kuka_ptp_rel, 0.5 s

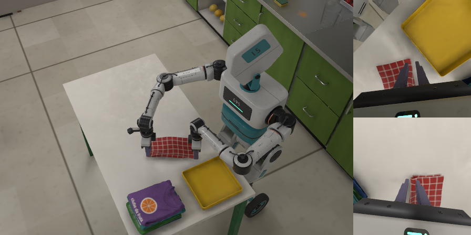R joints 83 29 -83 69 83 -91 -99, 575 -199 853, 1 0 -100, -66 -75 0, 25. L joints 86 9 -91 99 86 -90 49, 378 -25 854, 0 1 -100, 66 75 1, 24. Torso joints 317. Base. Camera 1140 836 2557, -38 -52 -77, -80 60 -1

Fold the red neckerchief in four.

R: PTP_REL {A1 -0.18, A2 8.78, A3 2.36, A4 10.73, A5 2.22, A6 -2.57, A7 13.29}
R: GRIP(27.5)
L: PTP_REL {A1 1.31, A2 1.13, A3 1.80, A4 -0.27, A5 0.79, A6 0.05, A7 -13.06}
L: GRIP(27.3)
